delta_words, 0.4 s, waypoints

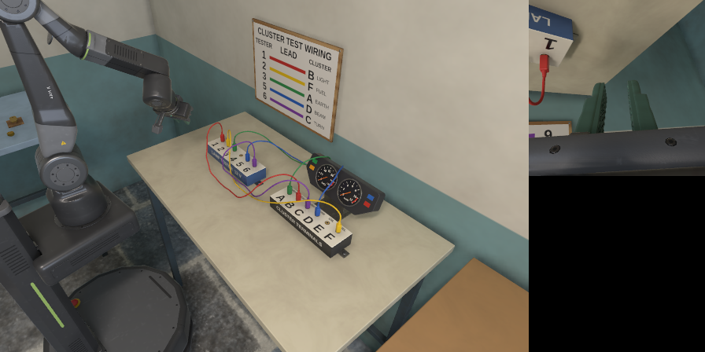R -293 599 1074, 9 76 64, -96 -10 25, 21. Base. Camera 761, -1 62 78, 100 2 0

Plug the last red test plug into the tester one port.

R left 2 up 3 tipaway 0 B500500500
